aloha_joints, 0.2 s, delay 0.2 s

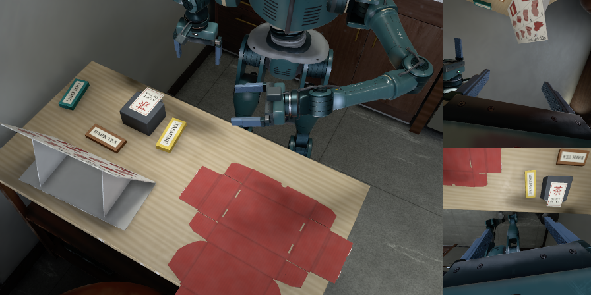R joints 118 63 -96 125 -68 98 -117, 340 -240 350, 0 0 -100, 0 -100 0, 110. L joints 87 29 -83 85 -32 29 -67, 549 -73 415, 16 -98 -15, 99 15 8, 110. Torso joints 460. Base. Camera 1303 65 1314, -56 -13 -82, -25 97 1
[1.512, 0.515, -1.448, 1.485, -0.558, 0.507, -1.168, 1.00, 2.065, 1.100, -1.676, 2.189, -1.193, 1.713, -2.037, 1.00, 0.460, 0.000, 0.000, 0.000]

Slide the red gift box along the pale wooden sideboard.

[1.260, 0.557, -1.320, 1.470, -0.272, -0.022, -0.829, 1.00, 2.065, 1.100, -1.676, 2.189, -1.193, 1.713, -2.038, 1.00, 0.460, 0.000, 0.000, 0.000]
